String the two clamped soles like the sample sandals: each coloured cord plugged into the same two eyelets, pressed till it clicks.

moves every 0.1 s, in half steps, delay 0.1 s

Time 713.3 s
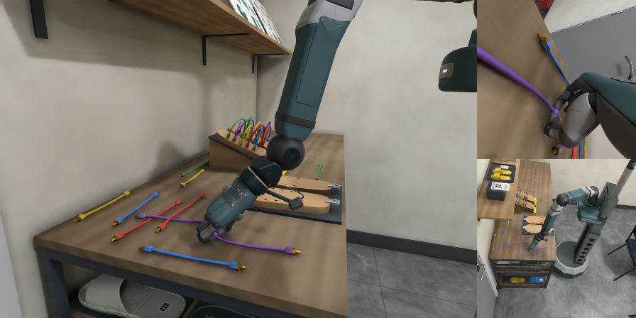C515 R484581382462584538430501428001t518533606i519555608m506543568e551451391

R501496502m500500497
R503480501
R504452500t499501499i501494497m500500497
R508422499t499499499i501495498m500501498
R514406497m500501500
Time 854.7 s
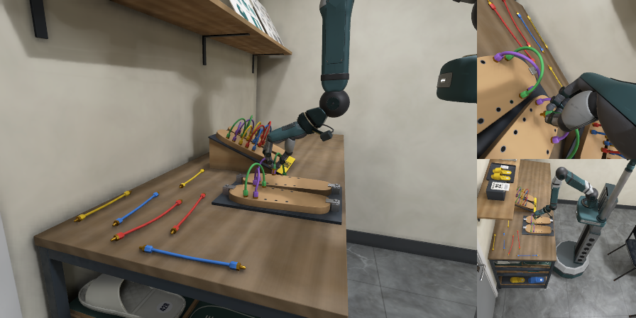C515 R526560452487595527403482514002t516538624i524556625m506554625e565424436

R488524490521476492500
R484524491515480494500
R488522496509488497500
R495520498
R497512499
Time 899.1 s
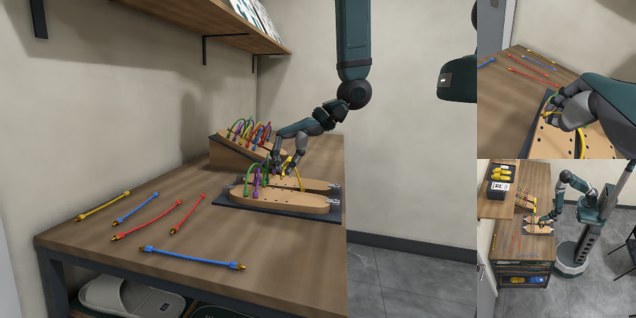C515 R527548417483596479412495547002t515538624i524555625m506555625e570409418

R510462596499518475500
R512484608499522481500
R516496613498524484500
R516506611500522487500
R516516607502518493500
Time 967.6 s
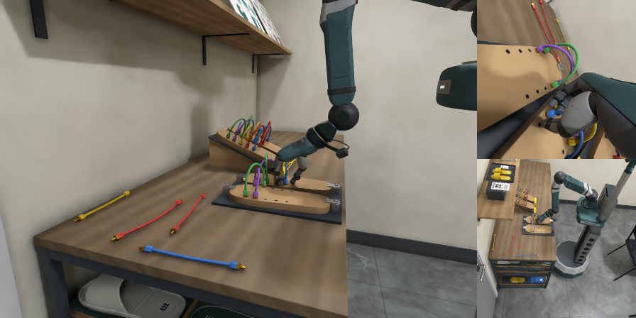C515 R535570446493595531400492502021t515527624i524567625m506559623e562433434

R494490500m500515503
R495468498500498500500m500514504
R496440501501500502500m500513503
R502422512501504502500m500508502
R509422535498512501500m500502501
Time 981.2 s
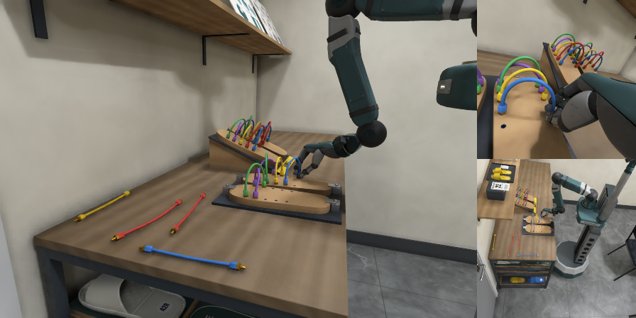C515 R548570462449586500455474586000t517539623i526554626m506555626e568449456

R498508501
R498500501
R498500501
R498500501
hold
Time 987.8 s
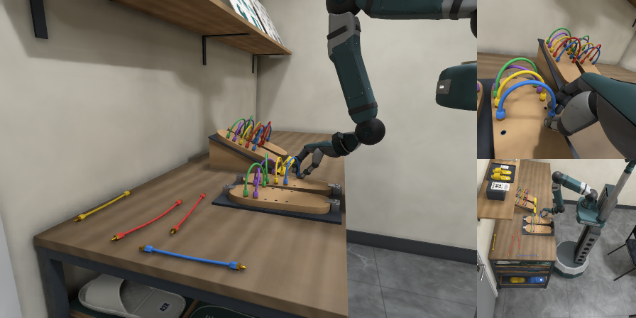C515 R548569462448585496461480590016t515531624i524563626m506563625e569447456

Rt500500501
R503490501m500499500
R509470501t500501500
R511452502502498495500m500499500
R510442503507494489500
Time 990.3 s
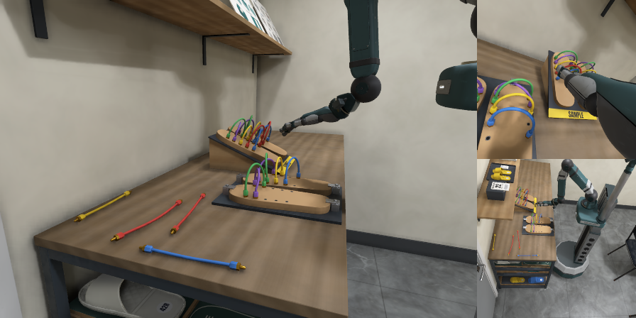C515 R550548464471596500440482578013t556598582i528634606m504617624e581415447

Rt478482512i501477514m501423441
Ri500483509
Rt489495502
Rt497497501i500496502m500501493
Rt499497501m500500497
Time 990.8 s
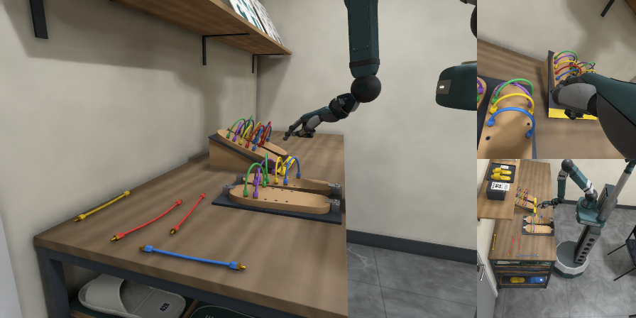C515 R550548464471596500440482578000t533581594i529611621m505540566e581415447

R477496496502494499500t500497500
R438490487503484497500t500498500
R409484478505476496500t499499500
R399484476505476496500
R397482476505476496500
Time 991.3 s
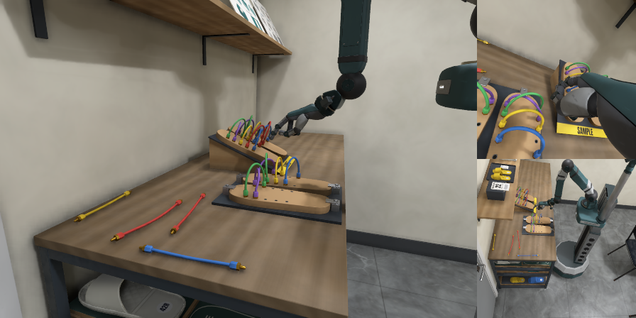C515 R533545461474596498429482568000t533578595i529610621m505540564e578413440

R399482476505478496500
R399484474505478496500
R399484474505480496500
R399484474505480496500
R400484473506482498500
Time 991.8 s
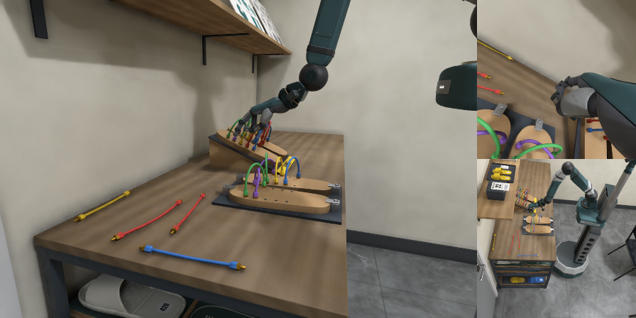C515 R509541456478597498417482553000t533578595i529610621m505540564e575413433

R399482474504482499500
R399482474506484498500
R401484475506484498500
R401484475506484498500
R399484476506486498500
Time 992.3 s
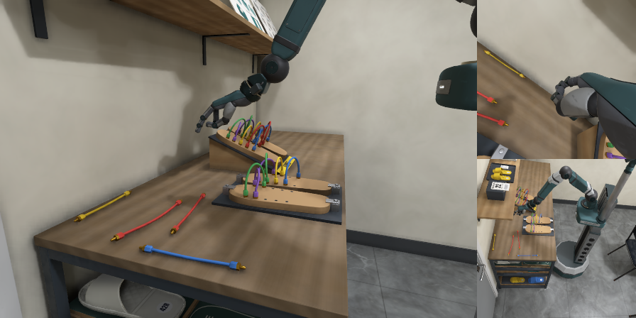C515 R480537449482598499409483537000t533578595i529610621m505540564e567419427

R399484474506486498500
R401482475506486498500
R401482475506486500500
R401484475506486500500
R401486475506488500500
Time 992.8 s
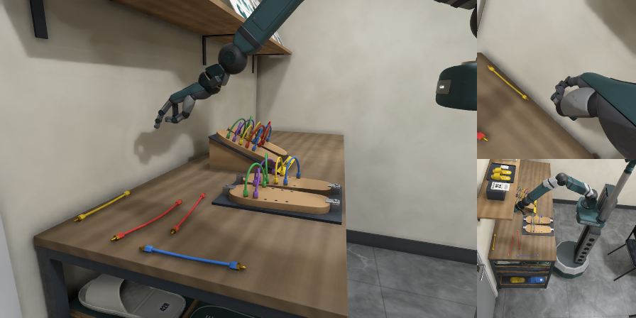C515 R453532443484599502404484524000t533578595i529610621m505540564e558432423

R402484477506488498500
R404484478506488500500
R421488482504492500500
R458494490
hold
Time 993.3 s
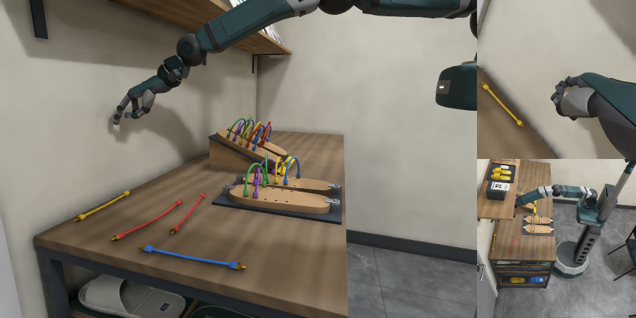C515 R432530438486599505402485515000t533578595i529610621m505540564e551454420

R500496500501500502500
R500498500
hold
hold
hold
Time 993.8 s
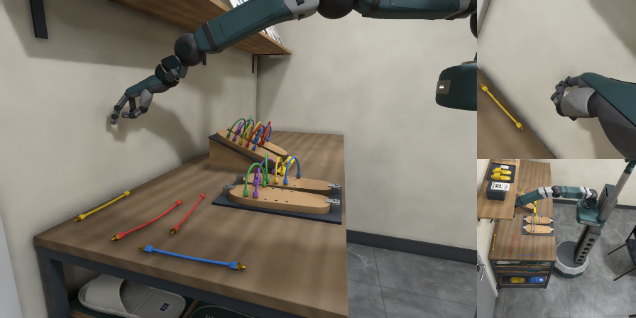C515 R432529438485599505402485515000t533578595i529610621m505540564e551454420

R500504500
R500514500e500514500
R500528500e501528502
R500538500e500538500
R500546500e500544500
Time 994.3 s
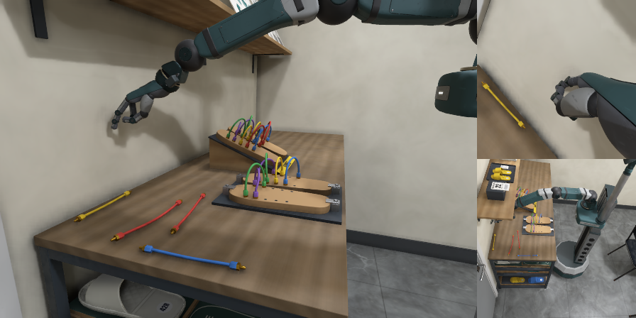C515 R432534438485599505402485515000t533578595i529610621m505540564e551457420

R500550500e500546500
R501542502e500540500
R501538502e500538500
R500536500e503538501
R500540500e500540500
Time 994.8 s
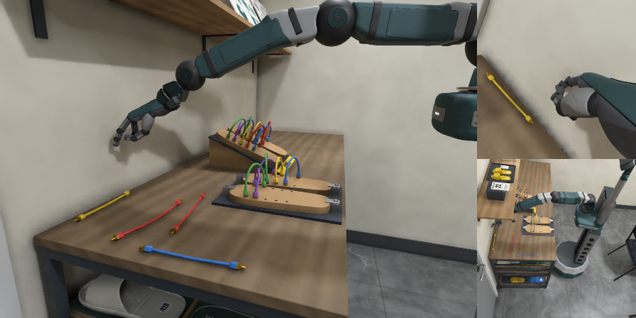C515 R432546438485599505402485515000t533578595i529610621m505540564e551471420

R500538500e500538500
R500540500e503538501
R500534500e501536497
R500536500e502536499
R500536500e503536501
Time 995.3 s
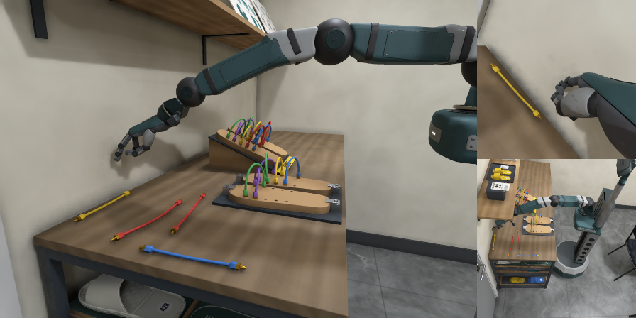C515 R432557438485599505402485515000t533578595i529610621m505540564e551481420

R500536500e502536499
R500538500e500538500
R500536500e503534501
R500532500e503530501
R502528499e500528500
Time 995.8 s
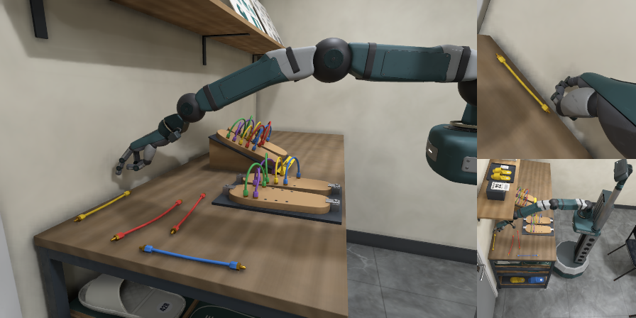C515 R432565438485599505402485515000t533578595i529610621m505540564e551489420

R502530499e502532499
R500528500e502532499
R498520501e503524501
Re500510500
hold
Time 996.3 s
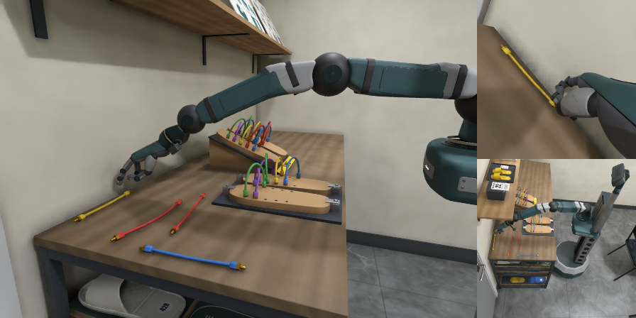C515 R432572438485599505402485515000t533578595i529610621m505540564e551497420

hold
hold
hold
R491522499498502501500
R484542497496504501500
R488548496496504501500
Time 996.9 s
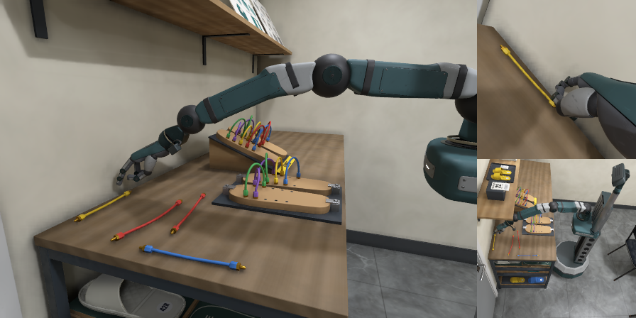C515 R431575438485599504402485516000t533578595i529610621m505540564e551504420

R497534497
R513516495
R527506492
R534500489500498500500
R536498487
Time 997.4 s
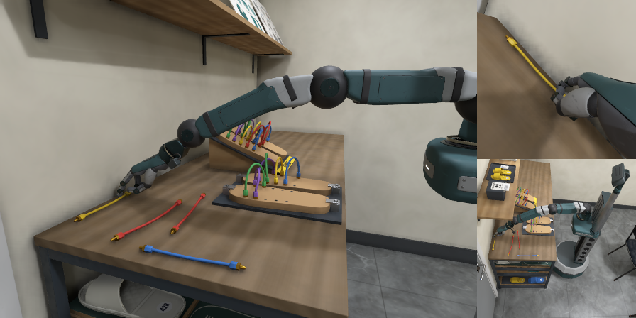C515 R433581436484599503403484517000t533578595i529610621m505540564e551498420

R530490489
R523478492
R511458496
R500444500
R496460501
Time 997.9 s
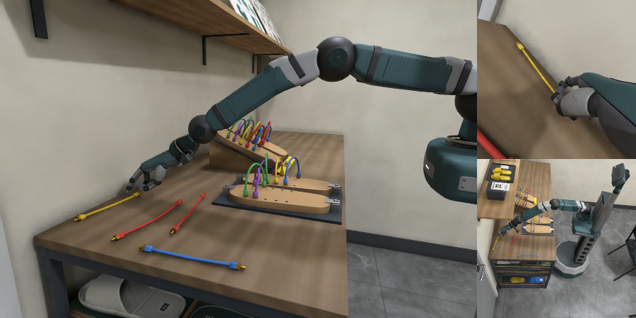C515 R439576434484599503403484516000t533578595i529610621m505540564e553487419

R498484501
hold
hold
hold
Rt500494508i498499501m500500501
Rt497472524i493498501m501501503
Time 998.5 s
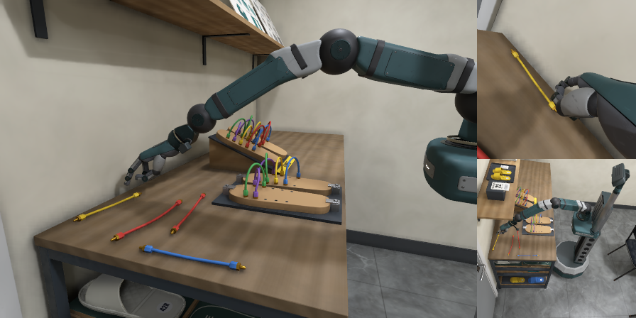C515 R439571434485599503403484516000t533578595i529610621m505540564e554484419

Rt490443531i490497502m501501505
Rt487427522i489496501m501503508
Rt486436507i493497501m500502506
Rt490459497m500502505
hold
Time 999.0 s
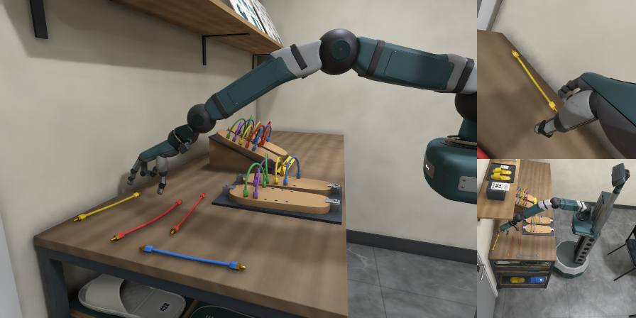C515 R439571434485599503403484516052t521507627i516606623m506542572e554484419

hold
hold
hold
Rt500511501i500484501
Ri500481497
Rt500513500i500484494
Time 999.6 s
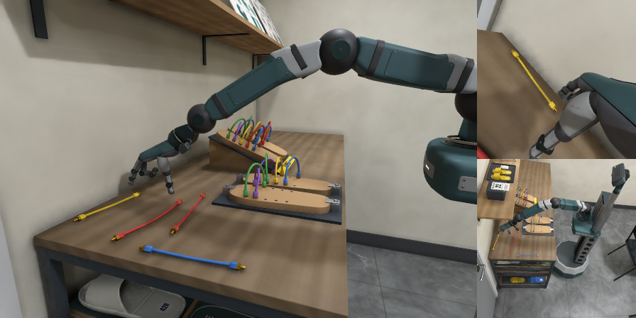C515 R439571434485599503403484516067t515490624i516602624m506543574e554484419

Rt500510496i500486483
Rt500512489i501489486
Rt500513484i501490491
Rt500510486i501490498
Rt501511492i501495500
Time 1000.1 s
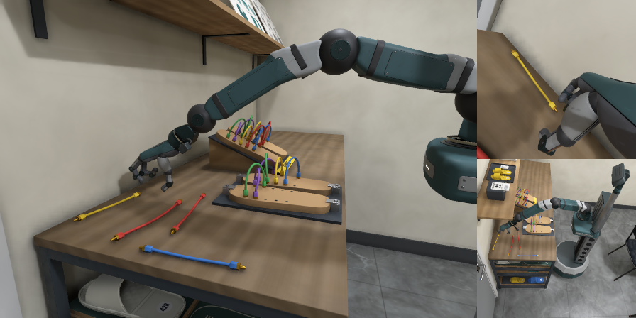C515 R439571434485599503403484516030t516514612i517575608m506543574e554484419

Rt501510497i500495500
Rt501506499i500497500
Rt500502499
hold
Rt500502500
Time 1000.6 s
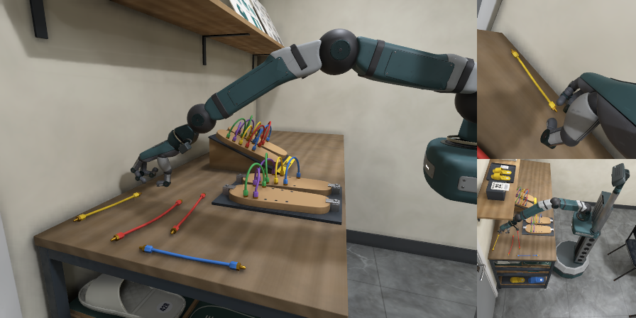C515 R439571434485599503403484516017t517524606i517568608m506543574e554484419

Rt500501500
Rt501502499i501496498m500500499
Rt500500499i500498499m500501500
R499500503496504501500t501505499i501495498m500500499
R494502502488514502500t500501501i499502501m500500501
R491504503479522501500t500501501m500500501
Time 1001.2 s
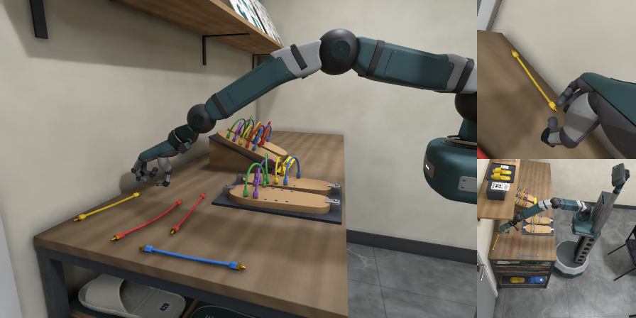C515 R439571434484599502403484517013t517526606i518565607m506543573e554485419

R489506504475526501500
R489504504475526503500i500501500
R489506504475526503500
R491506503475526503500
R491504503475526503500
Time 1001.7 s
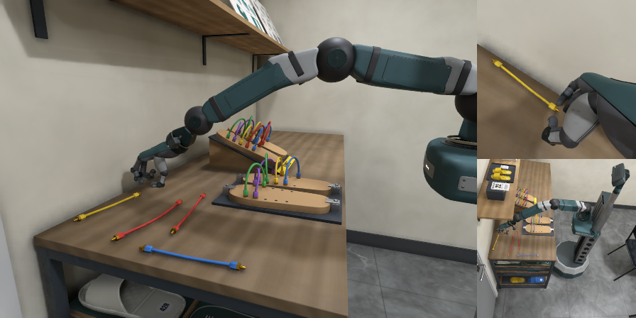C515 R435572434480596483411490544013t517527607i517567608m506543574e552490420

R491504503475524503500
R488504502475524503500
R490506502480522503500
hold
hold
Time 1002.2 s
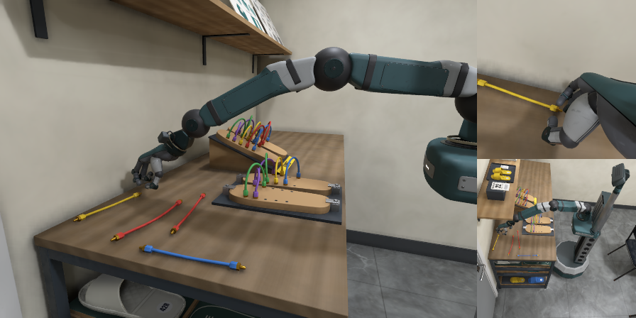C515 R432573434473591469422498562013t517527607i517567608m506543574e552494420

R501498502500500500500
hold
R500500500
R494504502496504501500
R481514511489512506500
R470526517486516509500
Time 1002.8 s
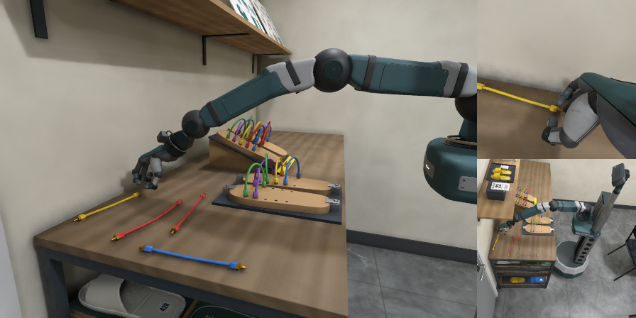C515 R431574435471590467424499565013t517527607i517567608m506543574e551498421

R472534517487516511500
R481536511490510508500
R491530505
R499520503499502503500
R501508502
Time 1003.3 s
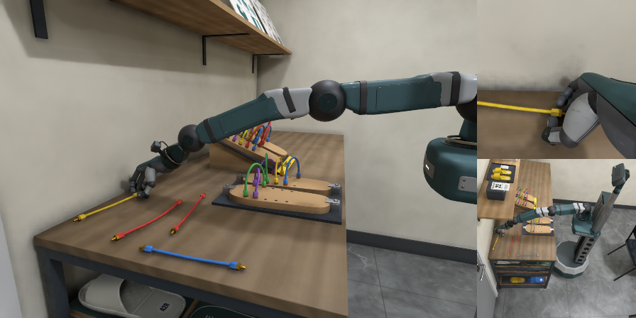C515 R426582438462585463431500572013t517527606i517567608m506543574e551513422

R501504502500500500500
hold
hold
Rt500505500i500495500
R500504500
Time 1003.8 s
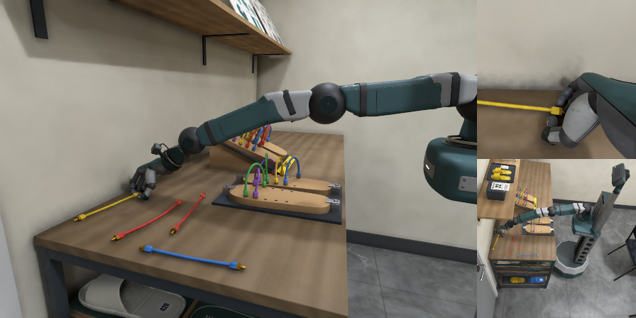C515 R426582438462585463431500572012t518527606i517566607m506543574e551513422

hold
Ri501495500
hold
Rt499502500i500495500
Rt500503500i499500500
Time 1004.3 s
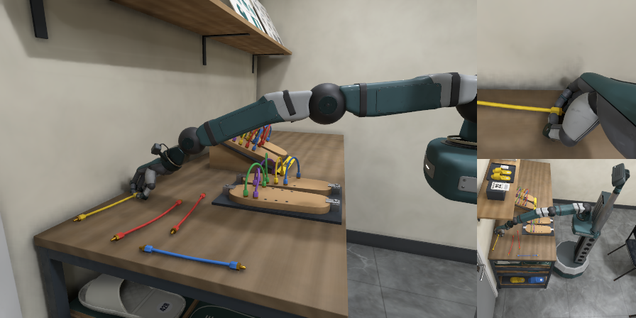C515 R426582438462585463431500572005t518532606i518560608m506543574e551513422

Rt500501500
Rt500500499i501498499m500500499
Rt500502498i501495498m500500497
Rt500504498i501494498
Rm500500497
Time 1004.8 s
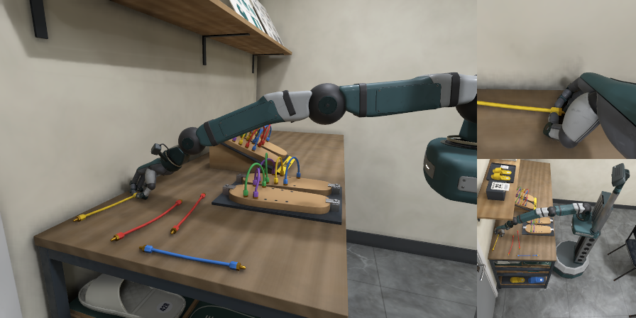C515 R426582438462585463431500572002t518533606i519558607m506543572e551514422

Rt500505498i501495498m500500497
Rm500500497
Ri501495498m500500497
Rm500500497
hold
R500500500m500500497
R500494500
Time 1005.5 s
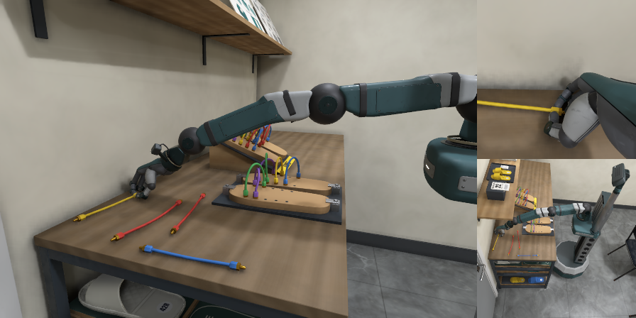C515 R426582438462585463431500572001t518534606i519558607m506544567e551513422

R500482500m500501497e500480500
R500466500t500502499i500497499e500466500
R500454500t500501500i500498500m500501500e500454500
R502454499m500500502e500452500
R500454500t499501499m500500503e500452500
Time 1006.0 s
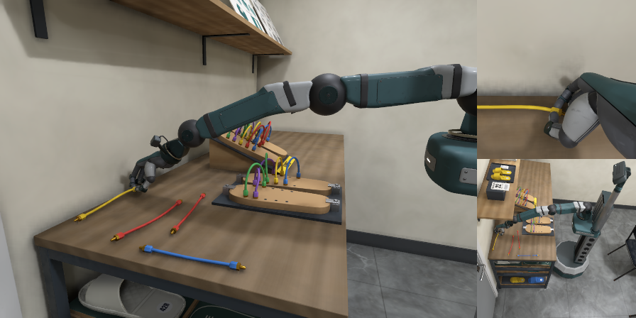C515 R426574438462585463431500572002t518534606i519557608m506545564e551504422

R500460500t499503499i500497499e500462500
R501464502e500464500
R500466500e502468499
R500460500e500460500
R500460500e502460499
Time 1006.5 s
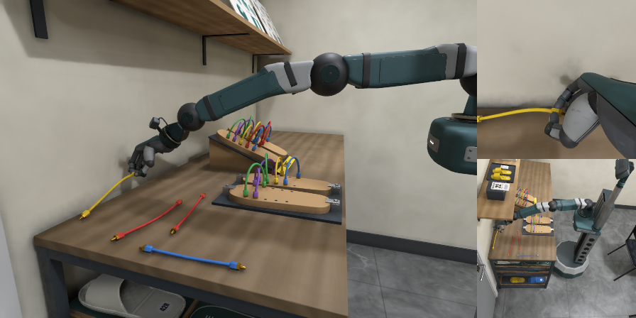C515 R426564438462585463431500572002t517534607i518557608m506544566e551494422

R500464500e501464502
R500470500e503470501
R500470500e500470500
R500470500e503470501
R502472499e500470500
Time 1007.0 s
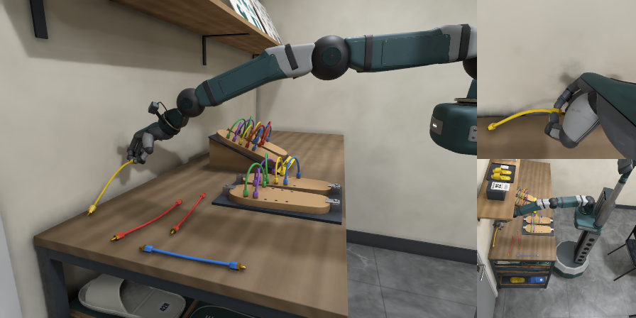C515 R426555438462585463431500572002t517534607i518557608m506544566e551485422

R500466500e503466501
R500464500e500466500
R501466502e503466501
R500466500e503466501
R500464500e500464500
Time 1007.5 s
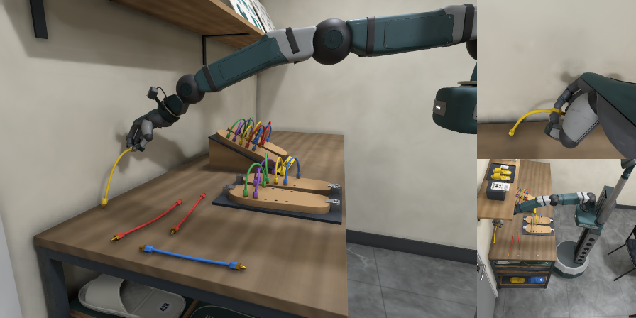C515 R426546438462585463431500572002t517534607i518557608m506544566e551476422

R502464499t501503498m500500501e500464500
R500464500e503466501
R500470500e500472500
R500482500e503484501
hold
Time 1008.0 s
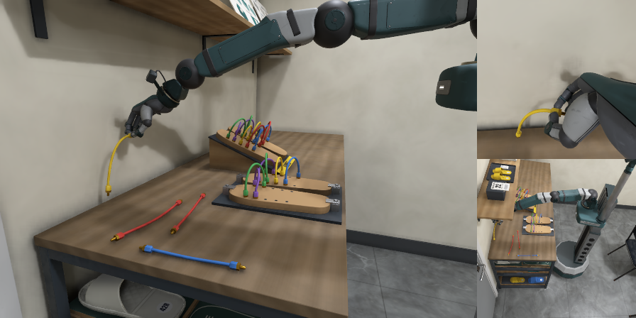C515 R426538438462585463431500572002t518534607i518557608m506544567e551469422

hold
hold
R500498500
hold
hold
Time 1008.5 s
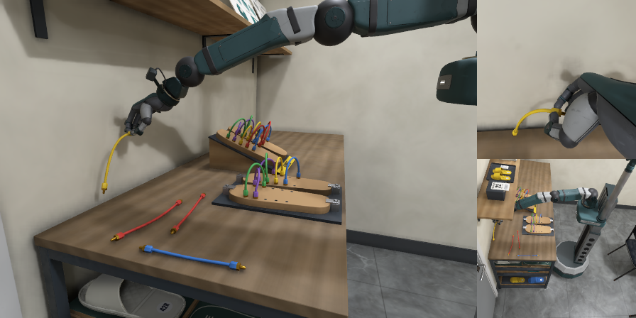C515 R426537438462585463431500572002t518534607i518557608m506544567e551468422

hold
R514486469500496500500
R530472438500492500500
R547464419502488499500t501504498
R557470419506484498500i501496498m500500499
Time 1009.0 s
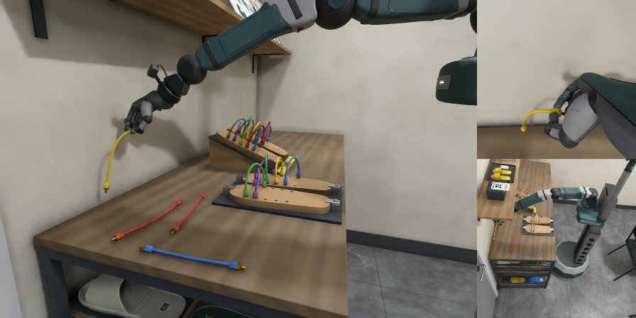C515 R430534429463585462428500570002t518534607i518557608m506544567e551450418

R568480426511480496500t501505498i501495498m500500498
R581488431515476494500m500500497
R588494433519472493500t500506497i501494497
R592496436521472492500m500501498
R592498438521470492500
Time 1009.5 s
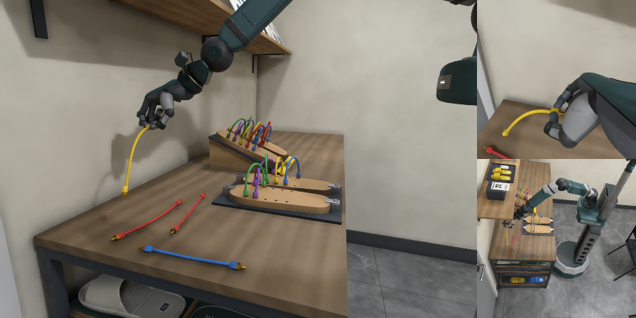C515 R450529411473590467415494553001t518534607i519557608m506544564e558426410

R594496442521470492500
R597484456521472492500
R600472476519476489500
R600462499516482486500
R598458521513488482500
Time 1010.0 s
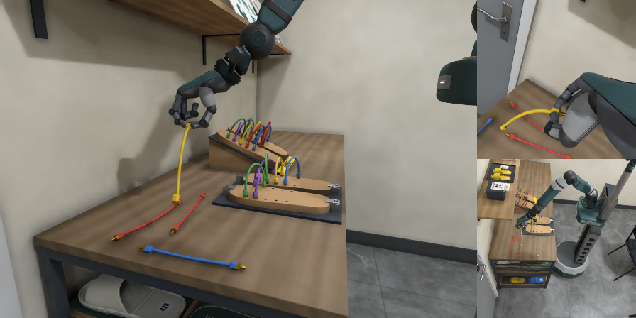C515 R477525401486597479405493530002t518534607i518557608m506545563e571408407

R598466534512490481500
R599478538514490480500
R603490541511490479500
R603496543511492479500
R603500543509492479500
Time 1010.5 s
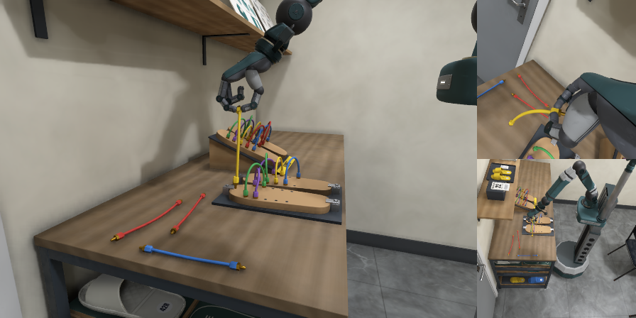C515 R504519411503599489403506522002t518534607i518557608m506545563e586394410

R601500543509492478500
R602502545509494478500
R602504545507494478500
R597510543506496481500
R585518539504496482500
